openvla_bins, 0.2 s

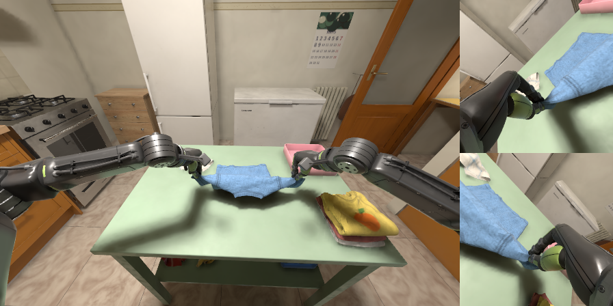R 239 81 547, -2 73 68, -21 -67 71, 0, tips 17 40 125, 23 51 126, 8 52 126, -12 47 121, -28 49 109. L -119 73 557, 3 74 67, -24 66 -72, 0, tips 16 -38 125, 22 -51 126, 7 -50 126, -13 -47 122, -28 -49 109. Base. Camera 1308, 0 -81 -58

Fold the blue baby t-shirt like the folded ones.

129 146 120 118 129 127 0 128 128 128 128 128 128 128 128 128 128 128 128 128 128 128 129 146 120 118 126 130 0 128 128 128 128 128 128 128 128 128 128 128 128 128 128 128 128 128 128
